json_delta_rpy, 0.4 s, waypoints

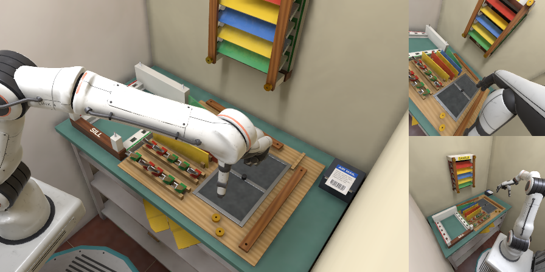R 364 -519 328, 0 0 -100, 100 0 0, 136, tips 21 -16 175, 33 148 177, 9 149 178, -15 57 101, -31 54 93. Base. Camera -186 -677 1034, 64 28 -72, 42 -91 2

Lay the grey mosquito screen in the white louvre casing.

{"arm": {"position": {"x": -0.1, "y": 0.1, "z": -5.9}, "thumb": {"thumb_x": -0.2, "thumb_y": 0.2, "thumb_z": 0.1}, "index": {"index_x": 1.0, "index_y": 0.0, "index_z": 0.0}, "middle": {"middle_x": 0.1, "middle_y": 0.0, "middle_z": 0.0}, "ring": {"ring_x": 0.2, "ring_y": 0.4, "ring_z": -7.6}, "little": {"little_x": 0.6, "little_y": 1.4, "little_z": -8.9}}}
